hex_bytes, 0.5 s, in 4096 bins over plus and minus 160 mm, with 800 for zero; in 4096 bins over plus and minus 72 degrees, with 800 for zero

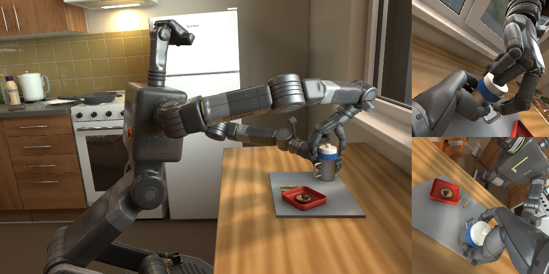R 388 366 1020, 0 100 1, -100 0 7, 70, tips 14 4 124, 24 89 125, 6 89 125, -10 41 60, -22 40 54. L 391 413 1020, -1 30 -95, -100 1 1, 44, tips 15 -15 124, 20 -74 125, 5 -75 125, -12 -75 121, -28 -70 110. Base. Camera 474, -2 27 96, 100 7 0

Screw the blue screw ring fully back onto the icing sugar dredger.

8067FF7FA7F97FC1B54A57FF80E8018008008008008008008027ED82B8037FA8278008017FB800800800B20800800800800800800800800800800800800800800800800800800
